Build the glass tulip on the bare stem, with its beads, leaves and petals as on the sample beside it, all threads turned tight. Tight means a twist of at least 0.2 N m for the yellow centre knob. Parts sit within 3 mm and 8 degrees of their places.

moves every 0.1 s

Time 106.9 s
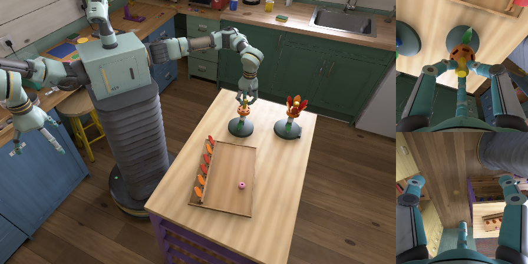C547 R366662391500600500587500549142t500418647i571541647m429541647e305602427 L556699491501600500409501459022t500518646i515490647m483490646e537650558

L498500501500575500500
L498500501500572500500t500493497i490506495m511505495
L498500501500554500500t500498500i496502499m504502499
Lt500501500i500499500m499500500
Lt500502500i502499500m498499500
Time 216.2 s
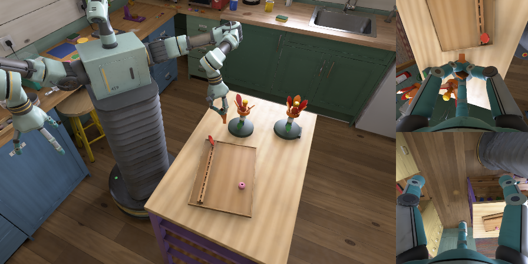C547 R366662391500600500587500549142t500418647i571541647m429541647e305601427 L527692466523595479404519480001t500508645i506498646m490495647e537637545

L528471536481434525500i482508487m521513485
L528472536483434526500
L528473536484434527500
L529474536486434528500
L529476537488435529500
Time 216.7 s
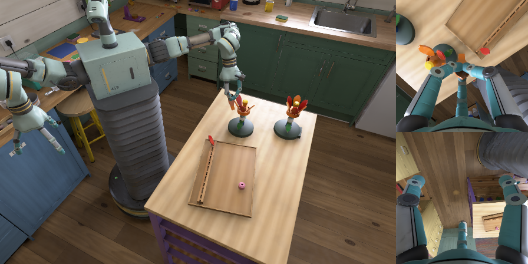C547 R366662392500600500587500549142t500418647i571541647m429541647e305601427 L537682479512595471455479413001t500508645i506498645m490495647e535646563

L530477538490435530500
L530479538491435531500
L531480539493435532500
L531483539495435533500
L532487539497436534500
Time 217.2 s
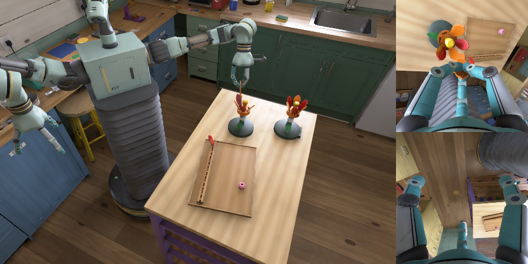C547 R366662392500600500587500549142t500418647i571541647m429541647e305601427 L549674493499594465546469417001t500508645i506498645m490495647e531652573

L532493538498436534500
L530505534500438534500
L526519528501441534500e495513510
Re502502499 L517534515502448531500e495515509
L509544504503455527500e495515508
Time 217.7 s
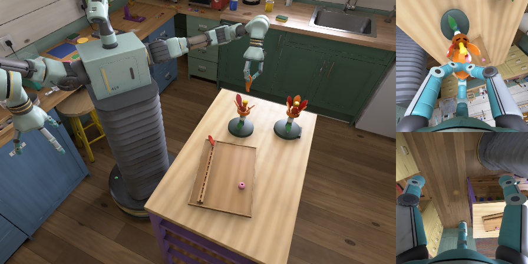C547 R366662392500600500587500549142t500418647i571541647m429541647e305602427 L560677505488590459598504479001t500508645i506498645m490495647e529656578

L502546495503467520500e495512506
L498542492502478514500i482507488e497509504
L497532493501487508500
L497522495
L498512497
